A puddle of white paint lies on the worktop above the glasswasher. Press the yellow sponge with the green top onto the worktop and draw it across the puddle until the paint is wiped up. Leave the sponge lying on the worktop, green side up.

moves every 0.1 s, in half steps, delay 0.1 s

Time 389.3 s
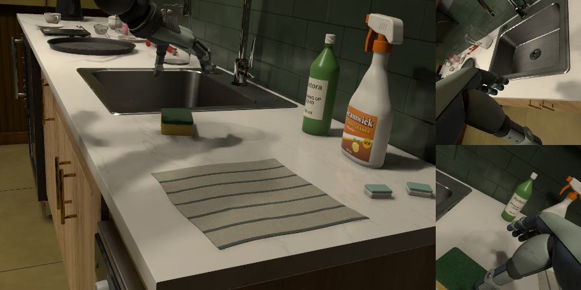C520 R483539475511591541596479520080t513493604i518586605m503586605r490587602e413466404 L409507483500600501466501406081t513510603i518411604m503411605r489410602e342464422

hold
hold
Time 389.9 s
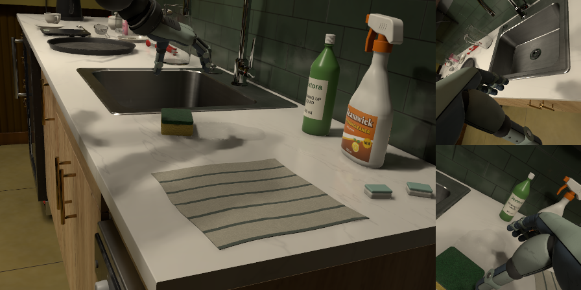C520 R483539474511591541596479520080t513493604i518586605m503586605r490587602e412465403 L409507483500600501466501406081t513510603i518411604m503411605r489410602e342464422

R500498500
hold
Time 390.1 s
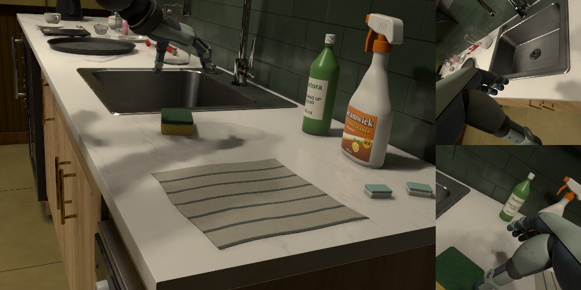C520 R484539475511591541596479520080t513493604i518586605m503586605r490587602e413465403 L409507483500600501466501406081t513510603i518411604m503411605r489410602e342464422

hold
hold
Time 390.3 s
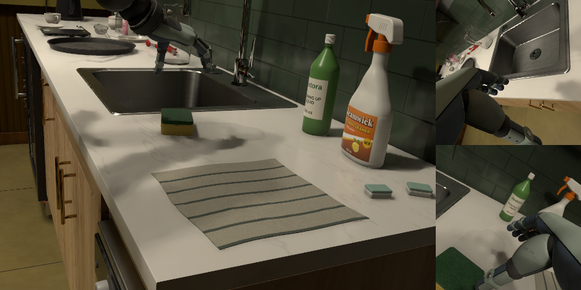C520 R484539475511591541596479520080t513493604i518586605m503586605r490587602e413465403 L409507483500600501466501406081t513510603i518411604m503411605r489410602e342464422

hold
hold
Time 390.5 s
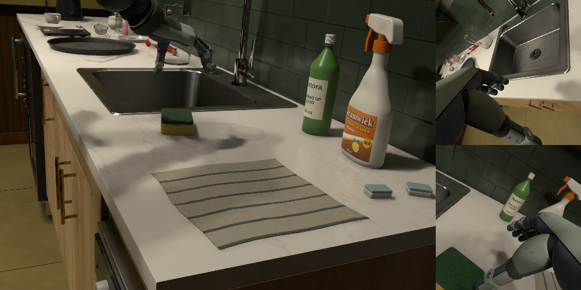C520 R484539475511591541596479520080t513493604i518586605m503586605r490587602e413465403 L409507483500600501466501406081t513510603i518411604m503411605r489410602e342464422

hold
hold
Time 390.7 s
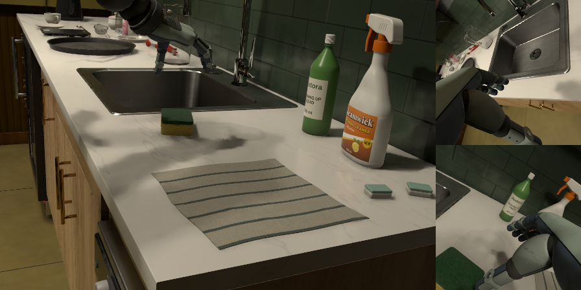C520 R484539475511591541596479520080t513493604i518586605m503586605r490587602e413465403 L409507483500600501466501406081t513510603i518411604m503411605r489410602e342464422

hold
hold
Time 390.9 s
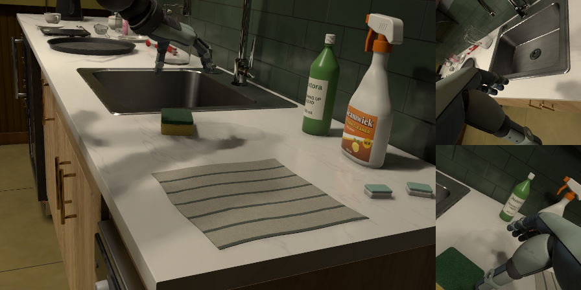C520 R484539475511591541596479520080t513493604i518586605m503586605r490587602e413465403 L409507483500600501466501406081t513510603i518411604m503411605r489410602e342464422

hold
hold
